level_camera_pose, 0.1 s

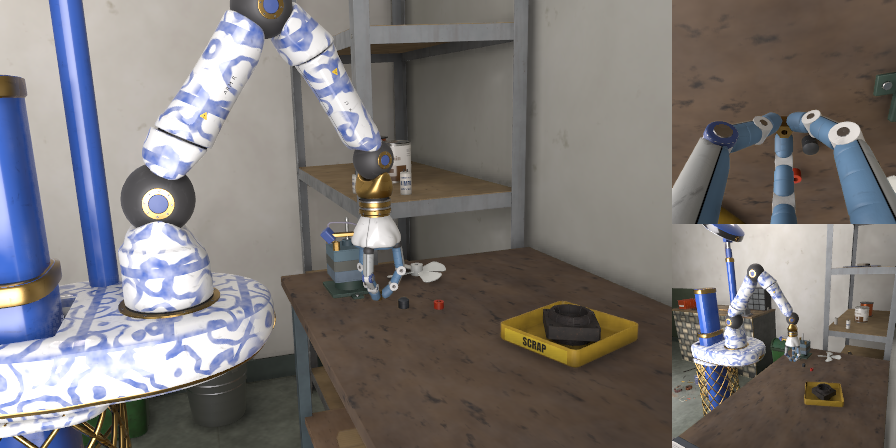R 62 370 1078, 0 100 0, 43 0 90, 8, tips 0 -11 146, 10 6 146, -11 6 146. Base. Camera 420, -1 21 98, 100 5 0
R516592519500600500543500590008t500500500i500500500m500500500 B500500500

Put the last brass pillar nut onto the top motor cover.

R515580523500600500525500597000t500510494i487493492m513492492
